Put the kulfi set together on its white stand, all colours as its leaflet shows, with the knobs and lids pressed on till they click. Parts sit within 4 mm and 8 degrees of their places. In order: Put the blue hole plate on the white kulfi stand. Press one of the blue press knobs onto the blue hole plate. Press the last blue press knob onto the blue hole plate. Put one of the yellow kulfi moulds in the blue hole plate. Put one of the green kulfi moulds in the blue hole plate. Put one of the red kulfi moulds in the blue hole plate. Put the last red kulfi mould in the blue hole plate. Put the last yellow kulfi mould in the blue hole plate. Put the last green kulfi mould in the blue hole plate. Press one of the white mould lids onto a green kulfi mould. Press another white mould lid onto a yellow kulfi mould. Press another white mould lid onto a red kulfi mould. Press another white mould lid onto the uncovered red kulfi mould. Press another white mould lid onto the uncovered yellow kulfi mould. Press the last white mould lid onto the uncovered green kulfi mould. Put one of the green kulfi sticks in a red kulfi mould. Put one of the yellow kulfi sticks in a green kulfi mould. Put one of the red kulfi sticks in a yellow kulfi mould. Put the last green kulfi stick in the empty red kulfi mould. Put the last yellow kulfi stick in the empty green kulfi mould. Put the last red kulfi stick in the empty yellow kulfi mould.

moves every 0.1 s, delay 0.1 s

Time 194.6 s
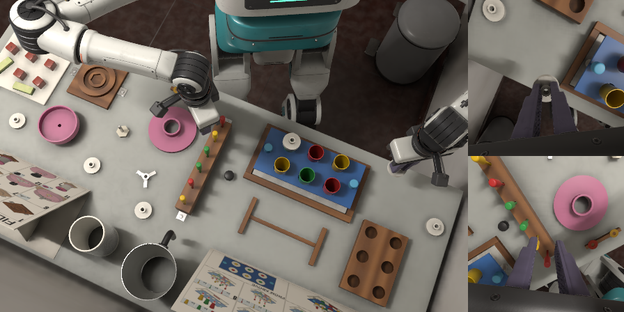C573 R482763351501600500457501590028e410690373 L599770326500600500402500480014e652703380

R447504506501503501500 L454478508500492500500
R447504506501502501500 L453480507500492500500e475486477
R447504507500502501500 L453487507501491501500
R447504506500503501500 L456495507501492501500
R447504506500503501500 L472507504500495501500
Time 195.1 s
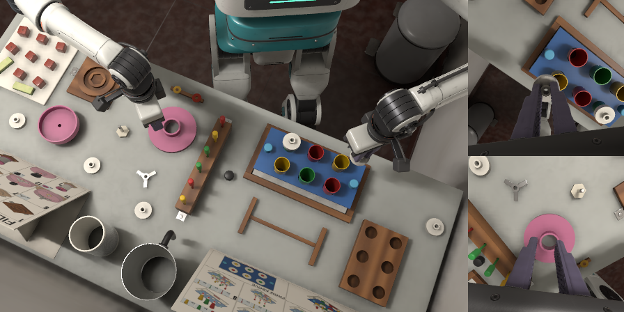C573 R453765355501600500461501592028e395701403 L574759330501600500407500464014e639697367

R447504506500502501500 L490517501
R448504506500502501500e501516537 L499514500500499501500
R447504506500503501500
R447505506500503501500
R447505506 L500500500
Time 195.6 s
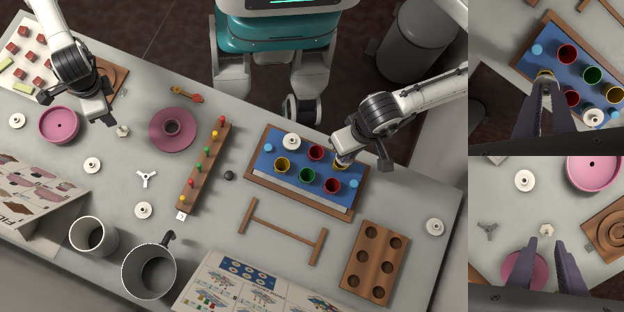C573 R421768359501600500466501594028e393711426 L567763331500600500409500460014e635699364

R447504505500502501500e504508517
R447505505500503501500
R447506506500503501500
R447506506500503501500
R447505505e500501501
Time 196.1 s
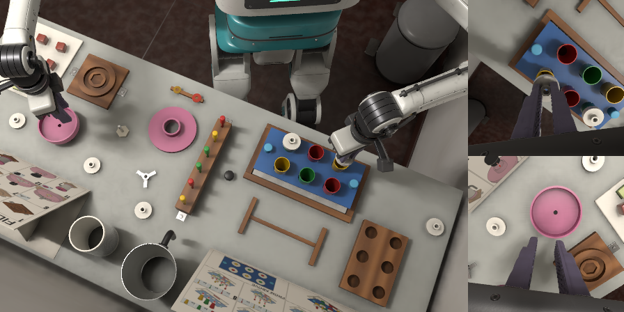C573 R392771362501600500470500595028e395714436 L567763331500600500408500460014e635698364

R447506505500502502500e499502496
R448507505500503501500e498498493
R448508504500503501500e498496491
R449510505500503502500e497496487
R453513504e497495486
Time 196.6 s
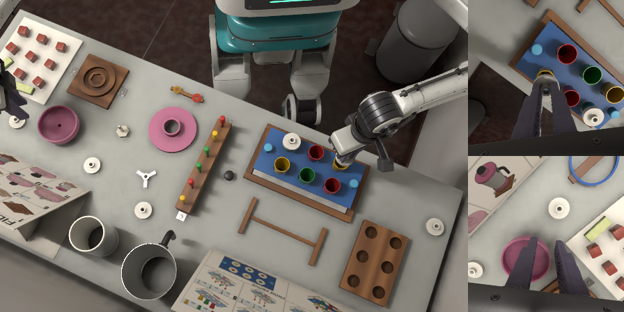C573 R364775366501600500475500597028e395713434 L567763332500600500408500460014e635699364

R469518502500501501500e498498488
R486520499e500499495
R496512497
hold
R500500499
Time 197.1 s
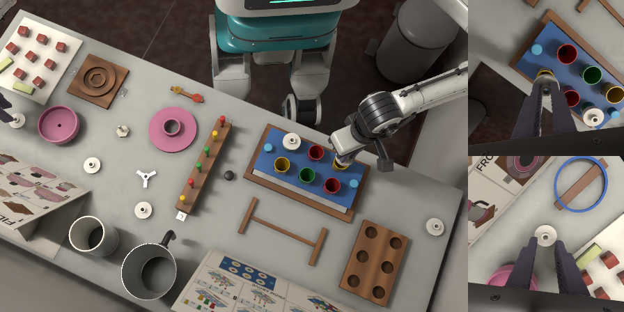C573 R353783367501600501476500597028e394712429 L567763332500600500408500460014e635699364

hold
L500502500
L501512500
L501522501
L501523501
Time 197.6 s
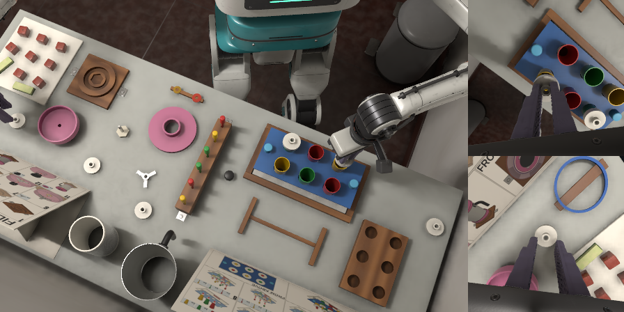C573 R353783367500600500476500597028e394712429 L567767331500600500408500460014e635700364

L500519500
L500514500
L500511500
L500510500
L500509500
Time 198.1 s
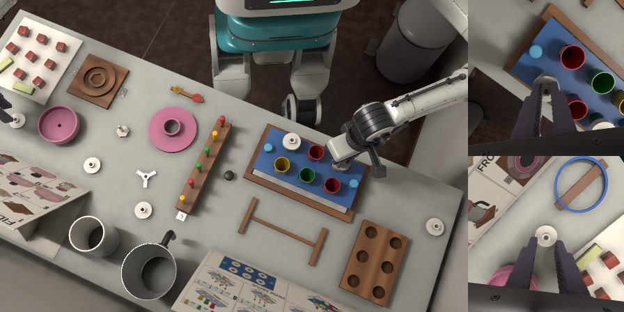C573 R353783367500600500476500597028e394712429 L567775332500600500408500460014e635705364

hold
hold
L501504501
L501501501
L501500501
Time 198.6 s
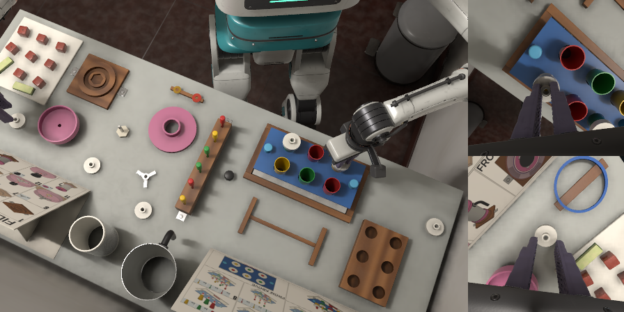C573 R353783367500600500476500597028e394712429 L567775332500600500408499460014e635705364

hold
L500500500
hold
R500502500 L500500500500500500514
R501511500
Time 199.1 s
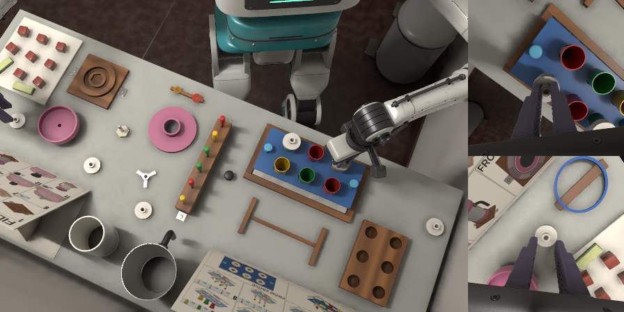C573 R353783367500600500476500597028e394712429 L567775332500600500408500460014e635705364

R501521500
R500524500
R500522500
R500516500
R500510500
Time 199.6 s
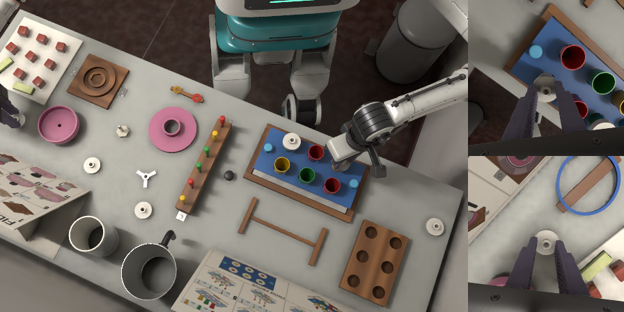C573 R353793367500600501476499597028e394711428 L567775332500600500408500460028e635705364

R500505500
hold
hold
R500501500500500500472
hold
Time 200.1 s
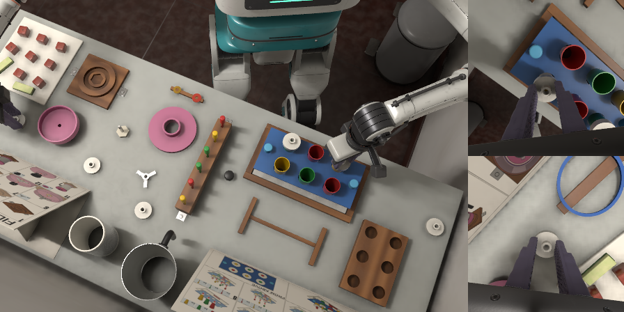C573 R353795367500600500476500597028e394711428 L567775332500600500408500460028e635705364

hold
hold
hold
hold
hold
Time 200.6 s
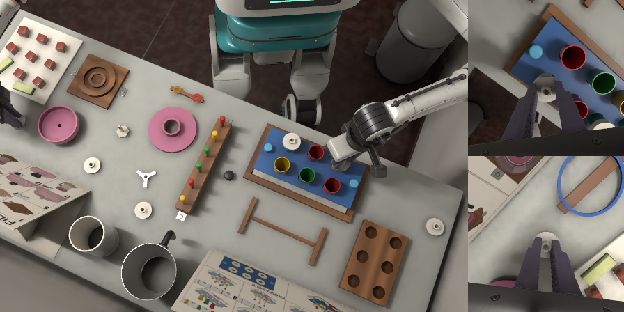C573 R353795367500600500476500597015e394711428 L567775332500600500408500460028e635705364

hold
R500485501 L503486498
R503469500e501505508 L508473494500499500500e505484502
R512459498500498500500 L523476486500496500500
R521457497500497500500 L538487477500494499500
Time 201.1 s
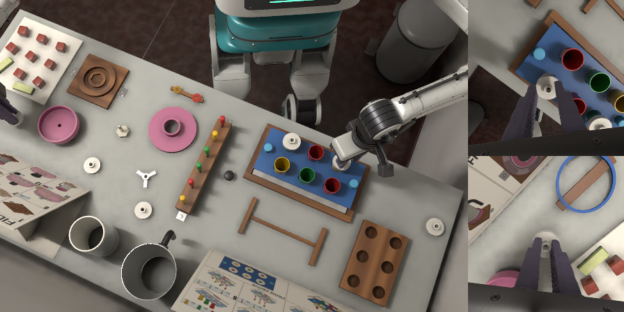C573 R354786367500600500476500597015e394712430 L570768330500600500409499459028e636702365

R534464495500496500500 L545495472500493500500
R544474493500496500500 L546501472500492500500
R550484493501496499500e502503508 L545505473500492500500
R553490492501496499500e501504503 L545507472500493499500
R554493492500496499500e500501500 L545508472499493499500
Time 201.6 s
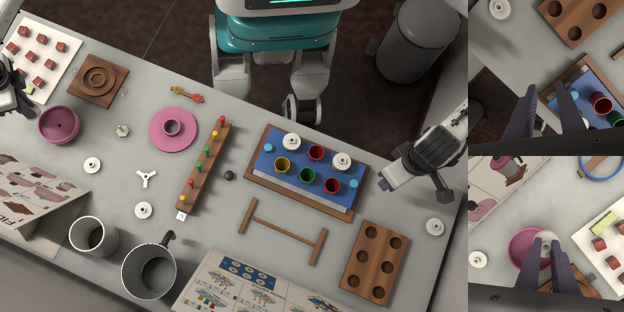C573 R375771364499600500469500595015e395713436 L594767315499600500416500446028e643702371

R554494492500496498500e500501499 L545509472499493499500e502501503
R555494493500496498500e499499493 L545510473500493500500
R555494491500496499500e498498488 L544511472499493500500
R554495492500497499500 L542517473499493499500
R554494492500497499500 L538520476499493499500
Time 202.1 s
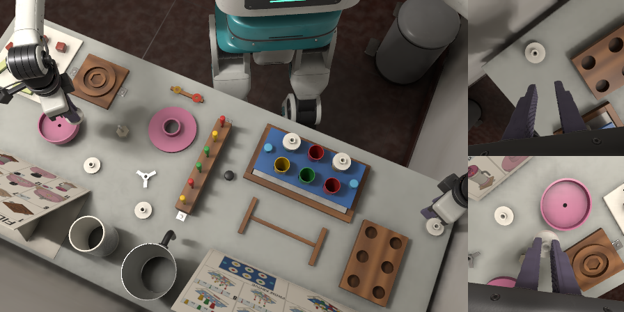C573 R404768359499600500462500593015e395713434 L619773300499600500424500435028e644703371

R554495492501496499500 L524523485499495499500
R554494492500496499500 L509522493
R555494492500496498500 L501515497
R555494492500496498500
R554494492500496499500
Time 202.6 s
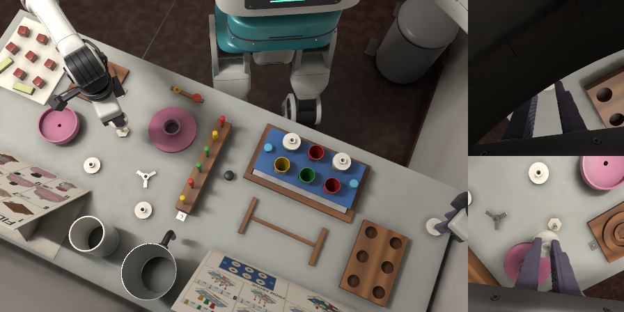C573 R433765355499600500456500590015e393707420 L627783294500600500427500431028e640708368

R554494492500496499500
R554494492500496499500
R554494492500496499500
R554494492500496499500e521478449
R554494493500496499500e527477450
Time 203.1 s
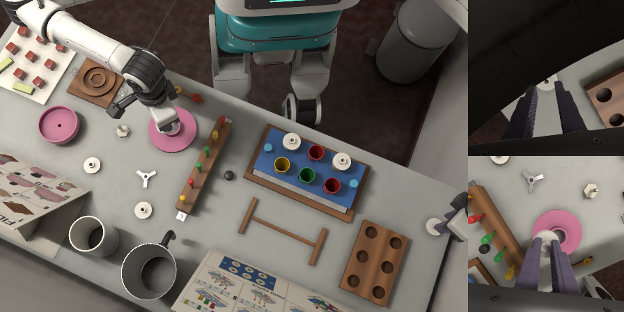C573 R462761351499600500449499586015e398698393 L627783294500600500427500431028e640708368

R553493492500496499500e532479452
R553494492500496499500e536482454
R554494492500496499500e540484457
R554494492500496499500e542485462
R553494492499496499500
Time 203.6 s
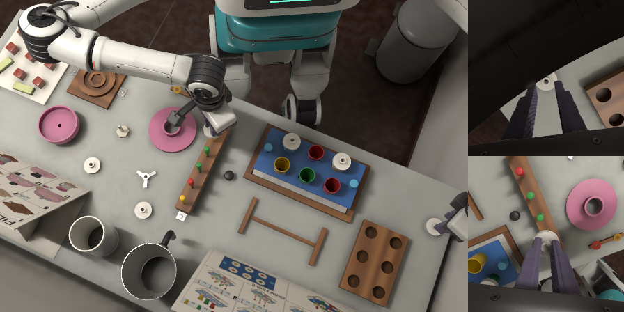C573 R491758347499600501443499582015e417687367 L627783294500600500427500431028e640708368

R553494492499496499500
R553494492500497499500
R553494492500497499500
R553494492500496499500
R553494492499496499500e550495487
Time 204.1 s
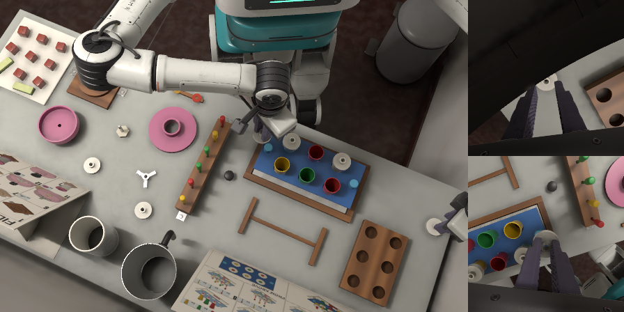C573 R520755343499600501438499578015e444682351 L627783294500600500427500431028e640708368

R552495492499496499500e550495491
R552498492499496499500e549499494
R548509492499496499500e546508495
R541520493499496499500e540512497
R524525495
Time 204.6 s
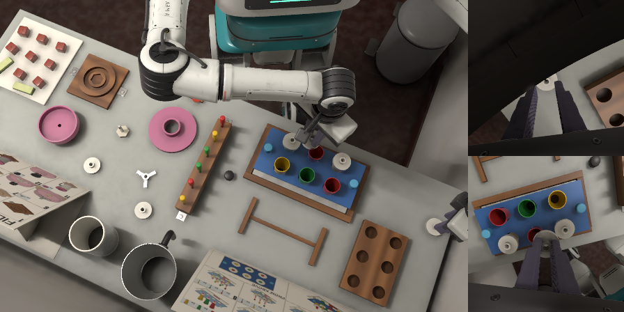C573 R548756339499600501432499574015e472682345 L627783294500600500427500431028e640708368

R508523498
R500514499
R499505499
hold
hold
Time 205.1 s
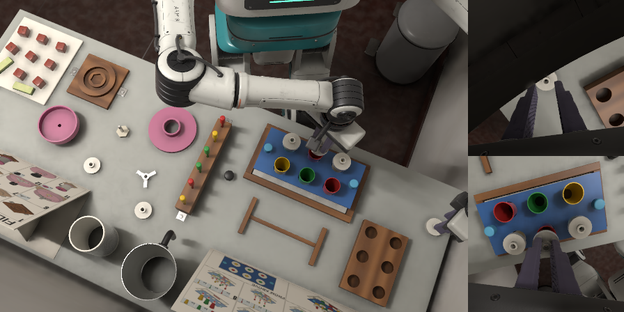C573 R552764338500600500431500573015e478686345 L627783294500600500427500431028e640708368

hold
hold
R499512500
R498523500
R499524500
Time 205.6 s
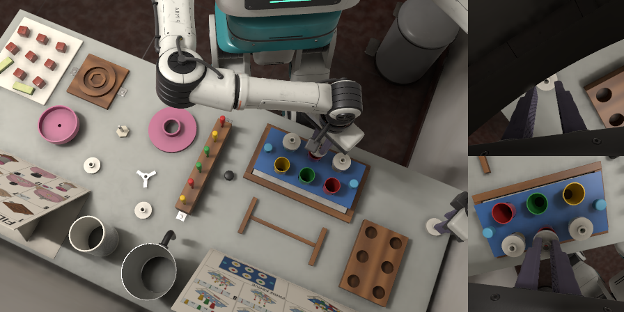C573 R552767338500600500431500573015e478687344 L627783294500600500427500431028e640708368

R500518500
R500513500
R500511500
R499511500
R497513499
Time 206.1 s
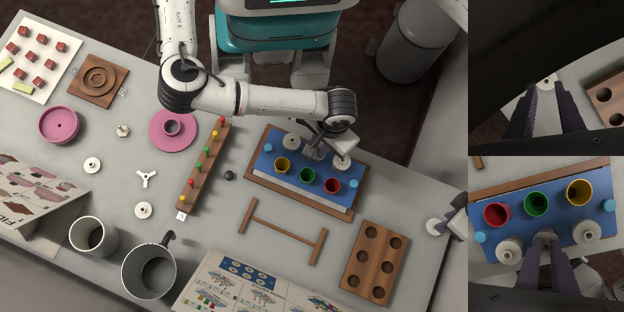C573 R552774338501600500431501573015e478692343 L627782295500600500427500431028e640708368

R499508500
R499507500
R499504499
R499501499
R499500500 L500500500
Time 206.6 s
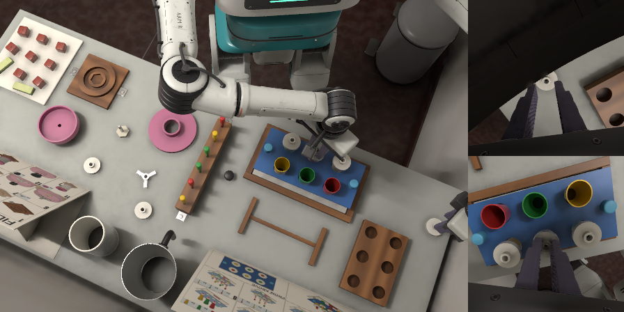C573 R552776338500600500431500573015e478693343 L627783294500600500427500431028e640709368

hold
hold
hold
R500501499500500500513 L500511499
L500522499
